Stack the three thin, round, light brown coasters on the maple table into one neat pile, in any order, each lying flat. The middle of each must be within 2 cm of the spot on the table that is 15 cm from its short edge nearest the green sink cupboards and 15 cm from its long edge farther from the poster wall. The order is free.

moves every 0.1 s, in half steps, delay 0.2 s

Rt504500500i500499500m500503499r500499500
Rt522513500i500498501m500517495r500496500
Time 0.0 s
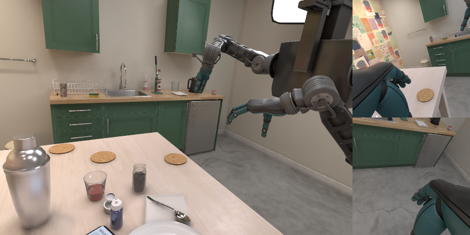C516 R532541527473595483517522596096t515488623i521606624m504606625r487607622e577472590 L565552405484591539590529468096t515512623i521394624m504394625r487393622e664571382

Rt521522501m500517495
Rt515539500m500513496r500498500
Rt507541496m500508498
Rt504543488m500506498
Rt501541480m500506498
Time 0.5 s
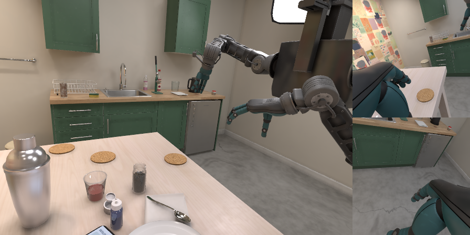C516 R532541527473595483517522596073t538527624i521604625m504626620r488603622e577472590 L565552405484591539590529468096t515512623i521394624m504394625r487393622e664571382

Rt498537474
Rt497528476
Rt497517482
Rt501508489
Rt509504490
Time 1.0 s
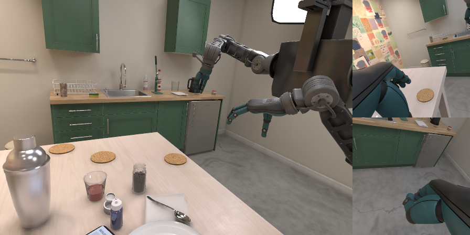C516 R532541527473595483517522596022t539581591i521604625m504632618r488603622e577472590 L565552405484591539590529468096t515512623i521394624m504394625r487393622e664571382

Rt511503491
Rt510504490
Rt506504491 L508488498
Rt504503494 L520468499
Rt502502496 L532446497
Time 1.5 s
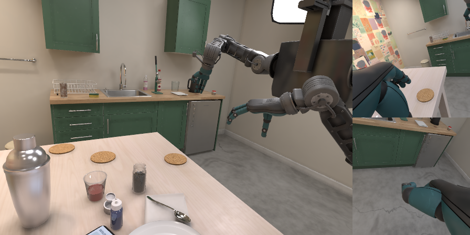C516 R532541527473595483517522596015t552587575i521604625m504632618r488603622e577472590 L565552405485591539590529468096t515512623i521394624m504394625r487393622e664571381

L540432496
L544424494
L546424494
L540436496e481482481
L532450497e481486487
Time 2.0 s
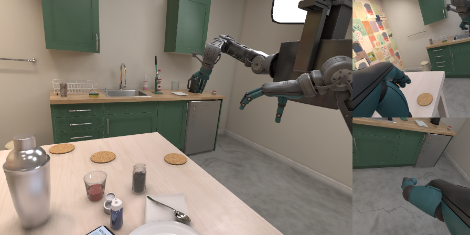C516 R532541527473595483517522596013t554589571i521604625m504632618r488603622e577472590 L575535404484591539590530468096t515512623i521394624m504394625r487393622e662567376

L518468501
L508486498
hold
hold
hold
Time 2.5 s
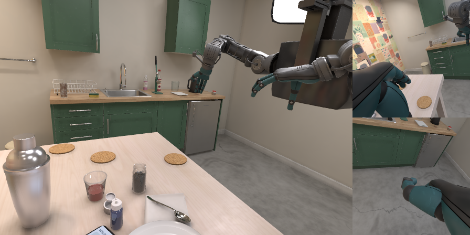C516 R532541527473595483517522596013t554589571i521604625m504632618r488603622e577473590 L580527404484591539590530468096t515512623i521394624m504394625r487393622e659566374

B504500500
B516500501
B531501503
B546502504
B556501504
B561501504
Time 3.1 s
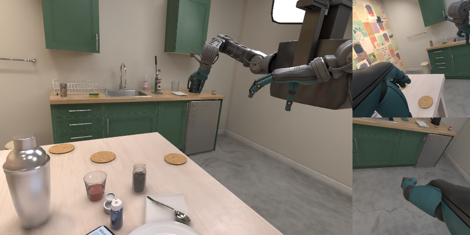C516 R525541523473595483516522596013t554589571i521604625m504632618r488603622e567473584 L573528399484591539590529469096t515512623i521394624m504394625r487393622e651566368

B560501504
B554501504
B543500504
B529500503
B513500501
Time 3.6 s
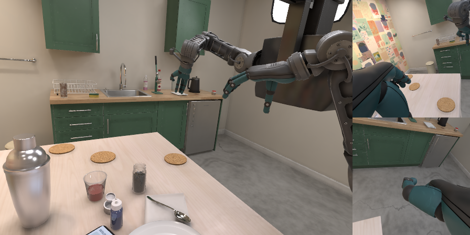C516 R499541506473595483515522596013t554590571i521604625m504632618r488603622e540473568 L548527383483591539591530470096t515512623i521394624m504394625r487393622e627566354

hold
hold
hold
hold
hold
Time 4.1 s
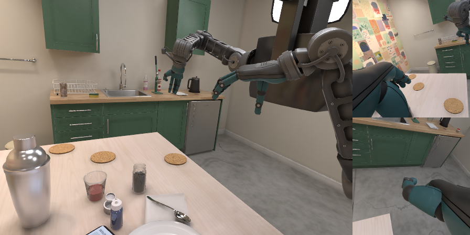C516 R495541503474595483514522597013t554590571i521604625m504632618r488603622e537473567 L545528381483591539591529470096t515512623i521394624m504394625r487393622e625566352

hold
hold
R502504498496502498500
R504510492488506494500e502508504
R507518484480512491500e502512504
R507522476473518487500e504518510
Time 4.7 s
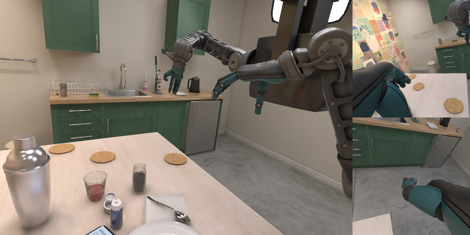C516 R495542503475595481515523596013t554590571i521604625m504632618r488603622e538474567 L544528381483591539591529470096t515512623i521394624m504394625r487393622e625565352

R509528466463524480500e504528512
R510528454455532476500e503534516
R510526442447538474500e503542514
R507518428441544470500e503548516
R497508416435550465500e500554512
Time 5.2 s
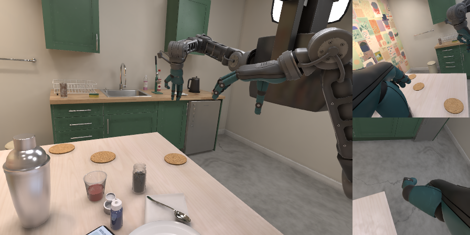C516 R497548493482588457540547579013t554590571i521604625m504632618r488603622e538481571 L544527381483591539591529470096t515512623i521394624m504394625r487393622e625565352

R486496407432556461500e496556508
R474482401430560457500e494560506
R458470398428566451500e488562500
R440462401430570445500
R420458409432572439500e479562485 Le500498500
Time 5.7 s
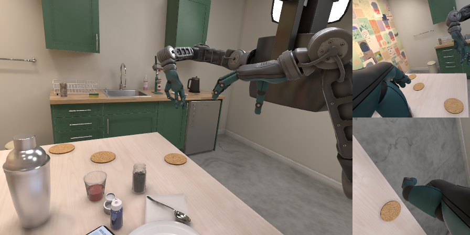C516 R494546469477558422582555516013t554589571i521604625m504632618r488603622e537496572 L544528381483591539591529470096t515512623i521394624m504394625r487393622e624566352

R403460420437574433500
R387466425439578427500e469558471
R378486437447576422500e466558463
R380502449455570422500e464546458
R382522455463566420500e460538452
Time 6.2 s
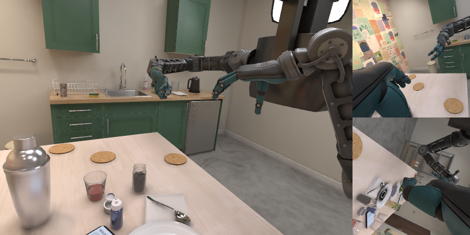C516 R470536448448533421582491443013t554589571i521604625m504632618r488603622e530512566 L544528381483591539591529470096t515512623i521394624m504394625r487393622e624565352

R390542459471562421500e458530448
R401558464479556423500e460526446
R415568467485552425500e460518444
R431574469491548430500e462510444
R447574472497544434500
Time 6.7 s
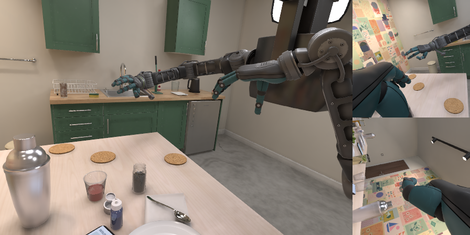C516 R444543439440552439522438425013t554589571i521604625m504632618r488603622e521518555 L544528381483591539591529470096t515512623i521394624m504394625r487393622e624566352

R459572476502540440500
R471568481504536448500
R481558487506532454500
R488550492506526460500
R490538494505522468500
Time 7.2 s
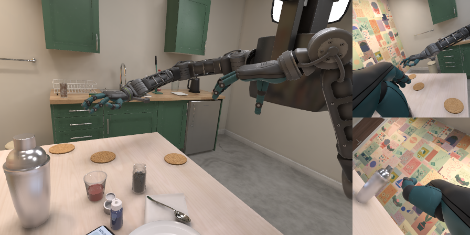C516 R431563432458580456458441431013t554589571i521604625m504632618r488603622e512519542 L544528381483591539591529470096t515512623i521394624m504394625r487393622e624565352

R494532496507518476500
R498522496505512482500
R498512498502508490500
R498504500502504496500
hold
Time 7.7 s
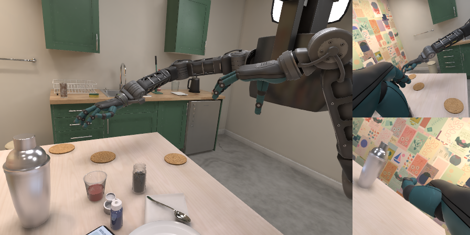C516 R430573431475591466432459439013t554589571i521604625m504632618r488603622e508517534 L544528381483591539591529470096t515512623i521394624m504394625r487393622e624566352

hold
hold
R502522500
R502548500
R502578500502500498500
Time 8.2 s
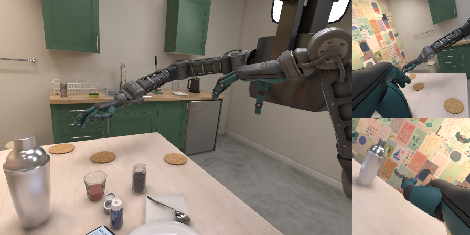C516 R429575431476591467431460440013t554589571i521604625m504632618r488603622e508518533 L544527381483591539591530470096t515512623i521394624m504394625r487393622e624566352

R502590500t499500500
R502596500502500498500t500499500
R502592500
R500574500500500498500
R500558502
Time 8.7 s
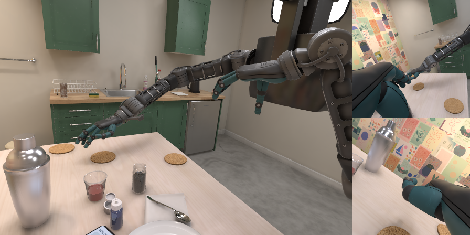C516 R430597431478592469430462439014t554589571i521604625m504632618r488603622e509529527 L544528381483591539591529470096t515512623i521394624m504394625r487393622e624565352

R500530500
hold
R498500500
hold
hold
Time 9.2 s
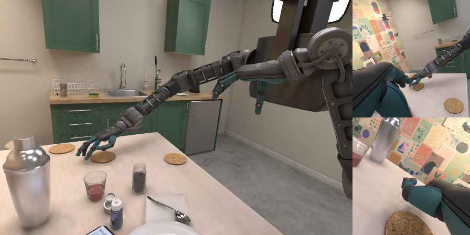C516 R430605431478592469430463439014t554589571i521604625m504632618r488603622e510533524 L544528381483591539591529470096t515512623i521394624m504394625r487393622e624565352

R500504500
R500510500498498498500
R500512502498498496500
R498510502
R498510502
R500514500
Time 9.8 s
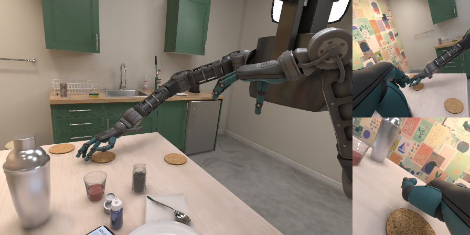C516 R430607431480593468430463439014t554589571i521604625m504632618r488603622e509532523 L544528381483591539591529470096t515512623i521394624m504394625r487393622e624566352

R500514500
R500512500
R500510500
R500512500
R502498500
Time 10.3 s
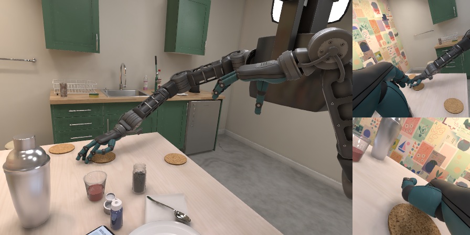C516 R430610431480593468430464439014t554589571i521604625m504632618r488603622e510533522 L544528381483591539591529470096t515512623i521394624m504394625r487393622e624566352

hold
Ri499498500r499497501
R500502500i500499500r500499500
hold
Ri500498501
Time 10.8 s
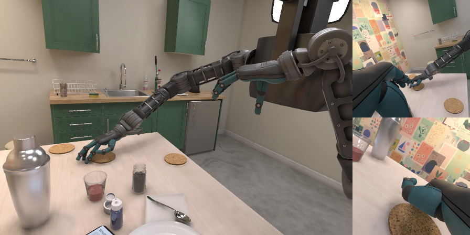C516 R430610431480592468430463439014t554589571i521603625m504632618r487603622e510534522 L544528381483591539591529470096t515512623i521394624m504394625r487393622e624566352

R508500504i500494502
R519502513498498498500i500492502r500500501
R533504527i500494502r500501500
R542504538498496498500i500496501
R554504548500494498500
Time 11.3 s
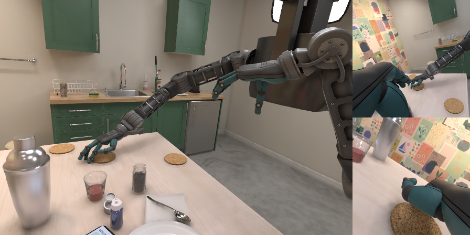C516 R433609434481592466430463439012t554589571i521599626m504632618r488603622e512535526 L544527380483591539591530470096t515512623i521394624m504394625r487393622e624566352

R562502557502494498500i499500500
R567504563502492498500t500501500i499501500r500499500
R569504565502492498500i499503499
R565502567500492498500i500503499
R565502567500492496500i501505498
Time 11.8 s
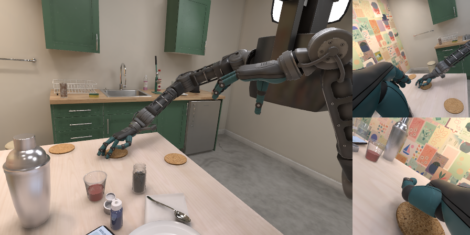C516 R448610448483593466434464435013t554589571i520602625m504632618r488603621e520534545 L544527381483591539591530470096t515512623i521394624m504394625r487393622e624566352

R565502567502490496500i501505498
R561502565502492498500i501502499r500498501
R556502560500492498500i501501500r500497501
R550502552500494498500i500501500r500497501
R538500544502494498500r500495501
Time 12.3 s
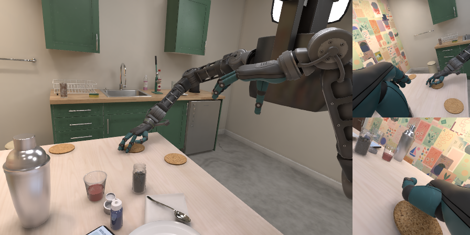C516 R462610463486593466438465430013t554590571i521604625m504632618r488604622e528529558 L544527381483591539591530470096t515512623i521394624m504394625r487393622e624566352

R529502531i499499500
R515492519500498498500i500499500
R508476506
R500452498r500498500
R496430498r500502499
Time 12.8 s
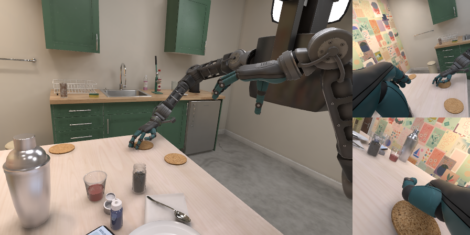C516 R470608471488593466440466428013t554590571i521603625m504632618r488600622e533522566 L544528381483591539591529470096t515512623i521394624m504394625r487393622e624566352

R498432500r500503499
R500460502r500503500
hold
hold
hold
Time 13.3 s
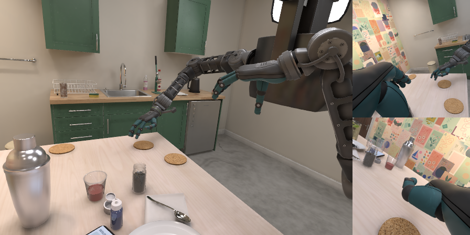C516 R469596471488593466440466428013t554590571i521603625m504632618r487603622e533512568 L544528381483591539591530470096t515512623i521394624m504394625r487393622e624566352

R519500485500498500500
R541498466500494500500
R566498447502490500500
R577494435502486502500
R587494429502484502500
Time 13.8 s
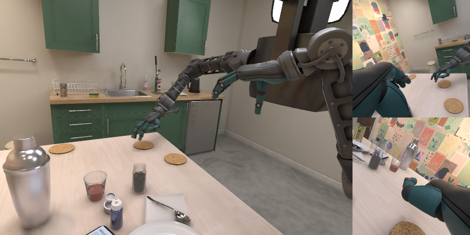C516 R477596465489593466443466425013t554590571i521603625m504632618r487603622e533515568 L544528381483591539591529470096t515512623i521394624m504394625r487393622e624566352

R589496428502482500500
R591500428502482500500
R589506428502482500500
R581524435502484500500
R566542447500486502500
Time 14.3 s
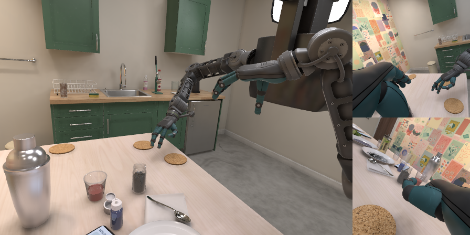C516 R499595446493594467455468417013t554590571i521603625m504632618r487603622e532523564 L544528381483591539591529470096t515512623i521394624m504394625r487393622e624565352

R543552468500492500500
R521550485500496500500
R504532496
hold
hold
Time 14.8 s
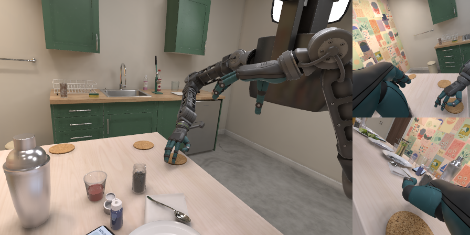C516 R509606438495594467461468414013t554590571i521603625m504632618r488603622e532534559 L544528381483591539591529470096t515512623i521394624m504394625r487393622e624565352

hold
R500502502
R498506502502504502500
R496510502502506504500
R498510500
R498512502500502502500
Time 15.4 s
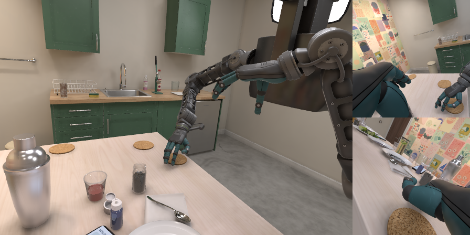C516 R509607439493594468459468415013t554590571i521603625m504632618r488603622e533537559 L544528381483591539591529470096t515512623i521394624m504394625r487393622e624566352

R498512502
R500512500
R500512498
R500512500i500497501
R500498500i499492503r500500499
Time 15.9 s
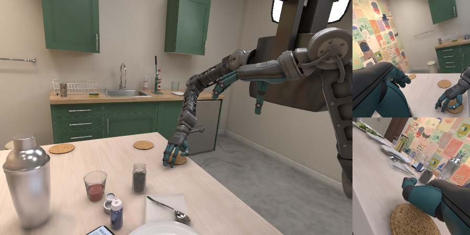C516 R508610439492594467459467415013t554590571i521604625m504632618r488603622e535539558 L544527381483591539591529470096t515512623i521394624m504394625r487393622e624565352

Rr500499499
Ri499492502r500498500
R502502502r500500501
Ri499497501
Ri500496501
R504504506i500498501
